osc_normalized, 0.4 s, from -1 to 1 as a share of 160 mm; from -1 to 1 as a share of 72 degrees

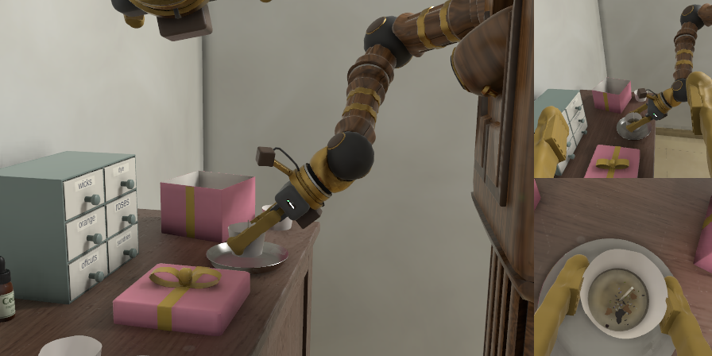R 459 -229 45, 76 2 -65, 2 -100 0, 57. L 404 128 372, 20 -98 -6, -96 -20 20, 100. Camera 230 610 318, 22 -95 -20, -97 -23 1

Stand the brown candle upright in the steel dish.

[-0.002, 0.002, -0.049, 0.000, 0.000, 0.000, -0.57, 0.000, 0.000, 0.000, 0.000, 0.000, 0.000, -1.00]
